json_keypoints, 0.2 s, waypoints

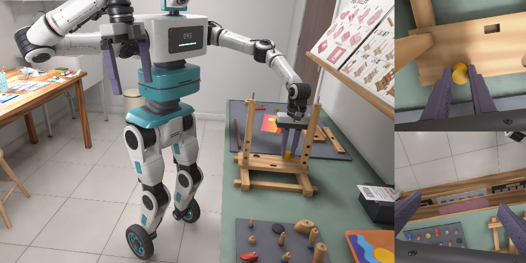R 313 -394 1149, 14 3 -99, -26 97 0, 128. L 601 119 825, 0 0 -100, -82 -58 0, 26. Base. Camera 961 -850 1379, -59 68 -44, 74 67 3
{"right": {"points": [296.7, -398.0, 1267.9, 332.2, -465.4, 1149.3, 293.9, -322.4, 1149.0]}, "left": {"points": [601.2, 119.6, 945.0, 582.7, 106.2, 825.0, 620.0, 132.7, 825.0]}, "base": [0.0, 0.0, 0.000]}

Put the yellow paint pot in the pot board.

{"right": {"points": [296.9, -398.3, 1267.8, 332.4, -465.6, 1149.1, 294.1, -322.7, 1148.8]}, "left": {"points": [601.2, 119.7, 941.0, 584.6, 107.6, 821.0, 618.1, 131.3, 821.0]}, "base": [0.0, -0.1, 0.000]}
